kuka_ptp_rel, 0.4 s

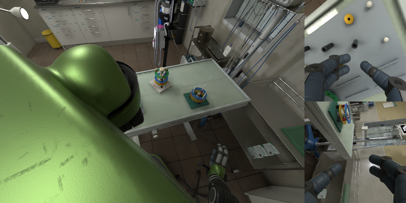R joints -24 -35 144 0 -68 0, 407 -71 198, 90 41 -17, 16 7 99, 49, tips 0 -34 145, 12 33 146, -12 33 146. L joints 81 30 81 28 -87 134, 214 798 117, -5 -4 -100, 86 51 -6, 18, tips 0 18 145, 12 -17 147, -12 -17 146. Torso joints 655. Base. Head 52 57. Camera 74 58 812, 34 43 -84, 79 -62 0

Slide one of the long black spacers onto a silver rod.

R: PTP_REL {A1 0.07, A2 -0.04, A3 0.01, A4 0.06, A5 0.04, A6 -0.07}
L: PTP_REL {A1 0.88, A2 0.69, A3 -4.74, A4 -0.10, A5 3.49, A6 -1.58}
L: GRIP(17.3)
